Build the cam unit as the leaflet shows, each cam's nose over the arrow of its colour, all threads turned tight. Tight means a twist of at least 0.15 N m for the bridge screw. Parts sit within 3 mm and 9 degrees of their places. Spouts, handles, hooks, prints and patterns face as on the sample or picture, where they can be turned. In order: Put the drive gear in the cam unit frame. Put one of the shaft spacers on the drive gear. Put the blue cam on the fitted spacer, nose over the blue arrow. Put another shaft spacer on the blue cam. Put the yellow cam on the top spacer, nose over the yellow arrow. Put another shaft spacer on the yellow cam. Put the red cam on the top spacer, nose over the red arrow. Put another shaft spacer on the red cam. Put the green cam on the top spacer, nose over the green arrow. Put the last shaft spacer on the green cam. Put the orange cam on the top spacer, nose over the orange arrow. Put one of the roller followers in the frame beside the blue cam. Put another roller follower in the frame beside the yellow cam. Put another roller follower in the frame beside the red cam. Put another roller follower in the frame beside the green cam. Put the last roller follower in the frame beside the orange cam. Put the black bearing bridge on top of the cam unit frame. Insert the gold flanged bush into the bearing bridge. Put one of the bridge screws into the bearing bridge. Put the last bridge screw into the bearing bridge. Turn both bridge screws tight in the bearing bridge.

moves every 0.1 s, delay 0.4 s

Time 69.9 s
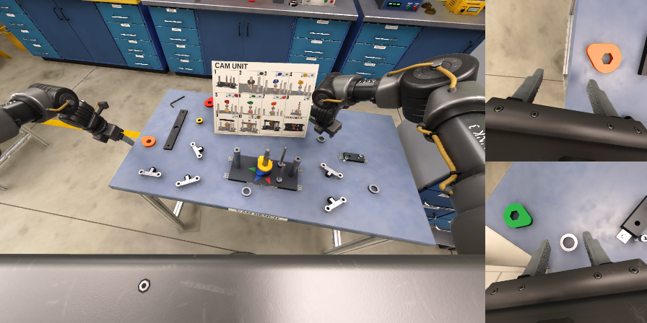C557 R591657384540586533564500423056e593560323 L373659372508596526596500471074e368567297 E500557

R500504500
R500510501
R500518501
R501522501e498522497
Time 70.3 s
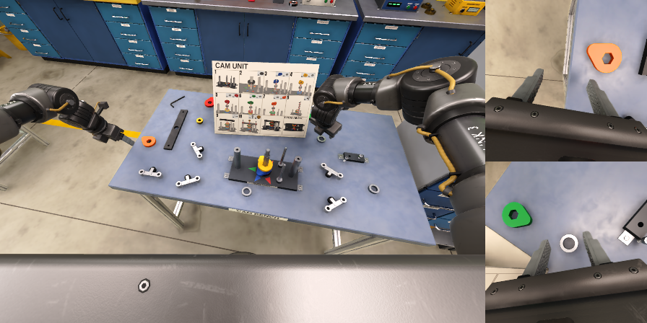C557 R591658384539586534565500424056e594560323 L373660372508596526596500471074e368567297 E500557

R501520500
R501514499
R500507500
hold
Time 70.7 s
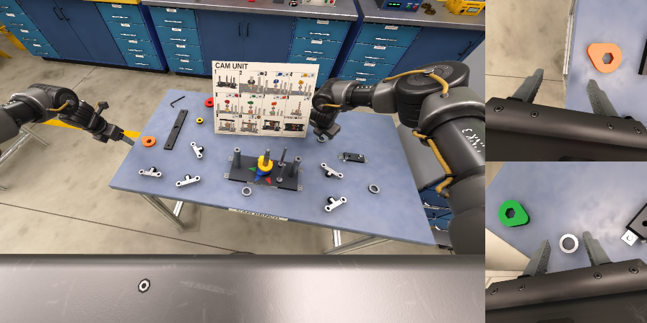C557 R591661384539586534565500424056e593563323 L373660372508596526596500471074e368567297 E500557

hold
R500499500500500500469
R500499500
hold
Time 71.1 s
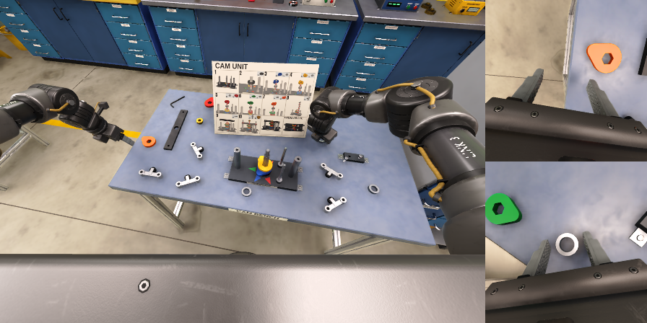C557 R591668384539586534565500424056e592569322 L373660372508596526596500471074e368567297 E500557

hold
hold
hold
hold
